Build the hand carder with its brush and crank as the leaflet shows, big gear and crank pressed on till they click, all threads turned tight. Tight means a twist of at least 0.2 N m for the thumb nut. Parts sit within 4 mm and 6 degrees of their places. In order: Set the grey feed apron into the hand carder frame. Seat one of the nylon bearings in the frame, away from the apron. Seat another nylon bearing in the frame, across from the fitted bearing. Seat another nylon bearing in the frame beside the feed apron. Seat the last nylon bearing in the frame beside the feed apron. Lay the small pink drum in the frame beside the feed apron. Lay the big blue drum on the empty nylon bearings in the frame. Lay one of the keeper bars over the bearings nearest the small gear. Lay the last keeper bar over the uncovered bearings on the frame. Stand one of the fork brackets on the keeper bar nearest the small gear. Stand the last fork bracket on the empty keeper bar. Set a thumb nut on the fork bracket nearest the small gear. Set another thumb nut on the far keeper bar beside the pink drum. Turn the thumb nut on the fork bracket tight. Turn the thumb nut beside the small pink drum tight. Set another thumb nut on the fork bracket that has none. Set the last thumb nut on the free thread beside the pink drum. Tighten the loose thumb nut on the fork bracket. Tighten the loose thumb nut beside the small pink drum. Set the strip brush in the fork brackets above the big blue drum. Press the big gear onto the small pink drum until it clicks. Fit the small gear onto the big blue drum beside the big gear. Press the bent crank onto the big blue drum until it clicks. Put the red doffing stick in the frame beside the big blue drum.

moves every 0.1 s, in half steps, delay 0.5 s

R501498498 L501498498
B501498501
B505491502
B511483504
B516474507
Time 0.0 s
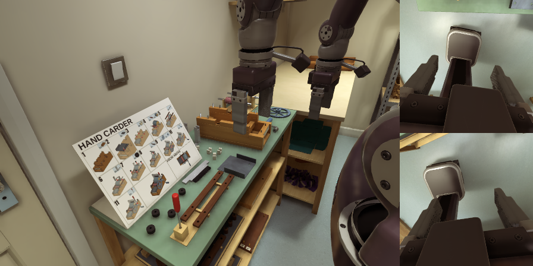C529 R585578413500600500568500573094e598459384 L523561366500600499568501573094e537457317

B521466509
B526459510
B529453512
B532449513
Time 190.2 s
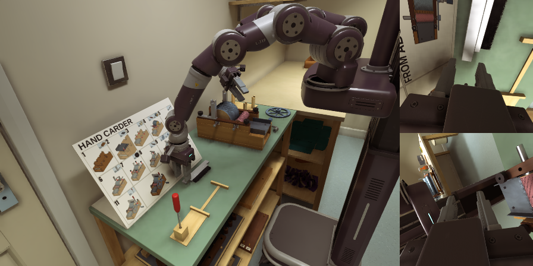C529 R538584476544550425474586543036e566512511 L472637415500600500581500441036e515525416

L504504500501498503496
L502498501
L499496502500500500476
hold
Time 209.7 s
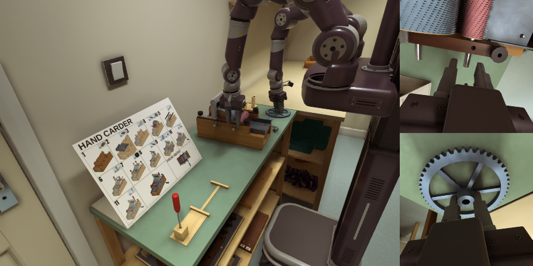C529 R605642560523597511456500590026e598517547 L527613471508599512588499452032e541490451

R474470479483494515500
R479492483483494517500
R479496483483492517500
R478496485484492518500
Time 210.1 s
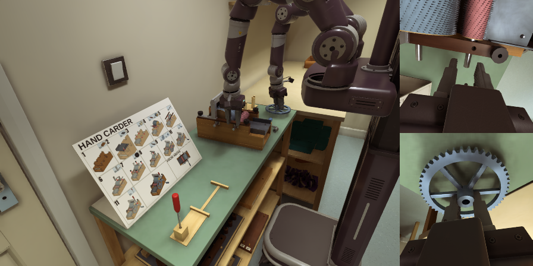C529 R604634559521597511456500590026e599509546 L527613471508599512588499452032e541490451

R478496485486494520500
R468498472479492526500
R456498459469486531500
R448496452462484537500
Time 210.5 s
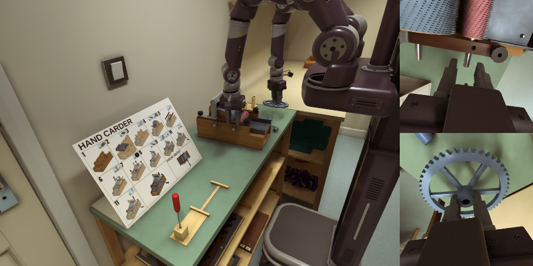C529 R599626555511599501452505587026e598500549 L527613471508599512588499452032e541490451

R439492448457482543500
R431490447456480547500
R431488447455480549500
R431486447454480551500
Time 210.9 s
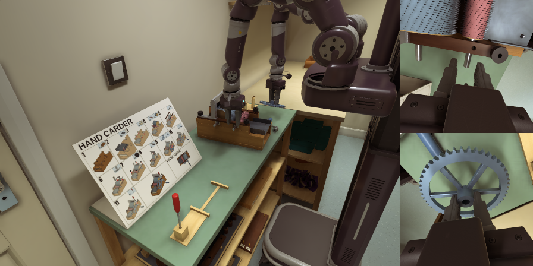C529 R592626552496599489446507584026e598499556 L527613471508599512588499452032e541490451

R433484448454482551500
R434484448454482551500
R438484450455482549500
R445486455462484543500
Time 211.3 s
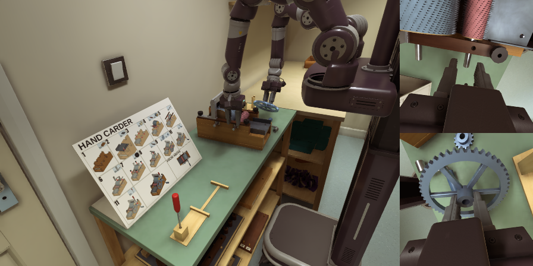C529 R579625541472586458432513572026e600506560 L527613471508599512588499452032e541490451

R459492458474490528500
R473498466485496516500
R488500480
R498498493
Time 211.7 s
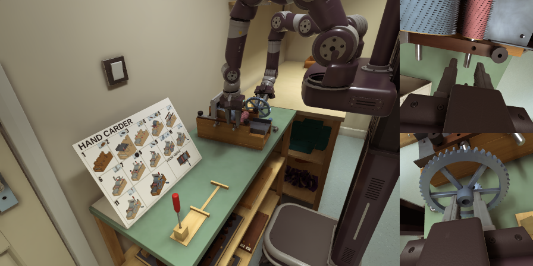C529 R564622530455553428418508557026e598524563 L527613471508599512588499452032e541490451

hold
hold
L504516501499500502497
L506532502
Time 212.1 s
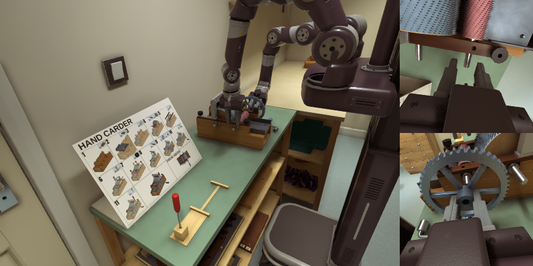C529 R555621521453526415413501548026e593539559 L527613471508599512588499452032e541490451

L506536502
R501498498 L504532501500500500500
L502518501
hold
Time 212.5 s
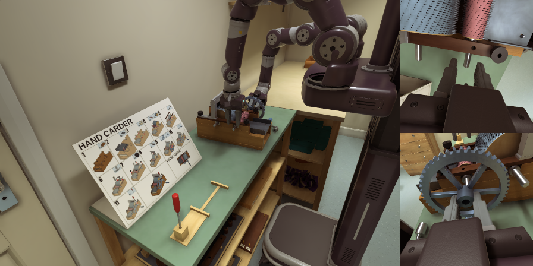C529 R555621520453525415413500549026e593539558 L527613471508599512588499452032e541490451

hold
hold
hold
L501500498500500500471
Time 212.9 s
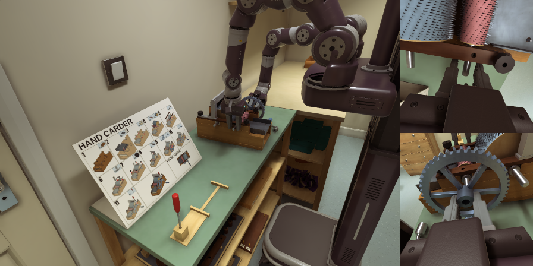C529 R555621520453525415413500549026e593539558 L528620471507599511588499452029e540496453

hold
L503498499
hold
hold
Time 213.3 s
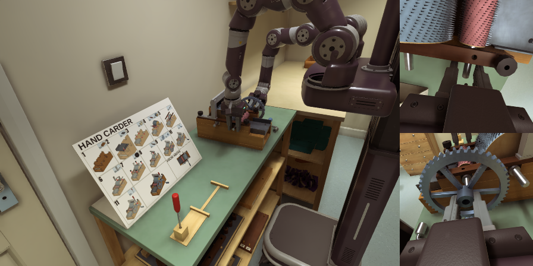C529 R555621520453525415413500549026e593539558 L528621472507599511588499452029e540497453

hold
R498498499
R494500500500498500500
R492500499
R495500496
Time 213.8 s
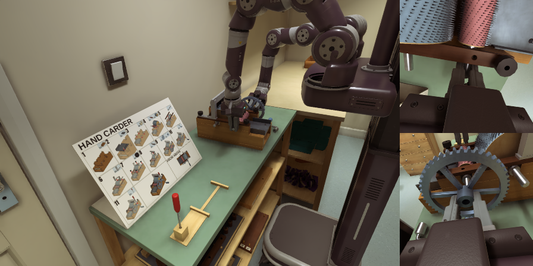C529 R555621520453525415413500549026e593539558 L528621472507599511588499452011e540497454

R497498492
R497496492
R497494492
R497494492
R498494493
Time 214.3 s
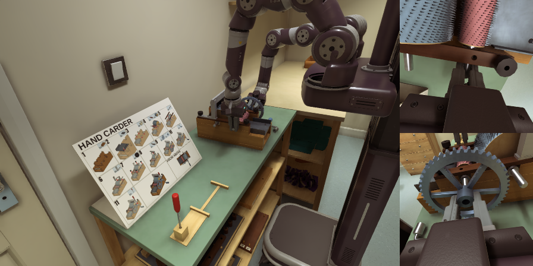C529 R553621520454526415412501548026e592540558 L528621472507599511588499452011e540497454

R498496495
R498496495
R498494495
R497494492
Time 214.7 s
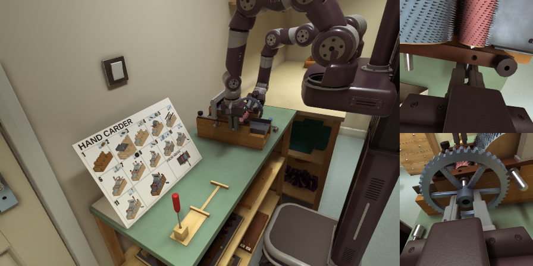C529 R552621519454526415412501548026e591540557 L528621472507599511588499452011e540497454

R497494492
R497496492
R503498499
R504498501
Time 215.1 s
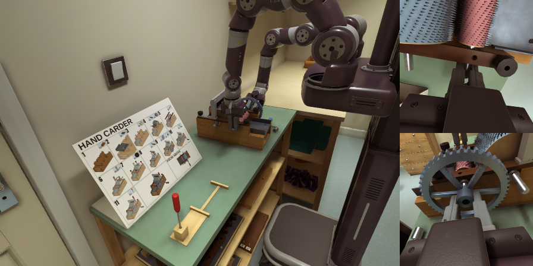C529 R551621518454526415412501548026e590539556 L528621472507599511588499452011e540497454

hold
hold
hold
hold
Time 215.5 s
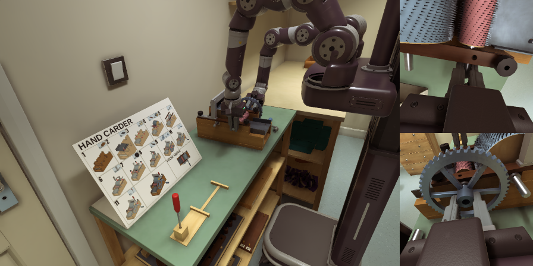C529 R551620517454526415412501548026e589539555 L528621472507599512588499452011e540497453

R497496492
R494496487
R493498484
R491498484
R492496482
R494496483
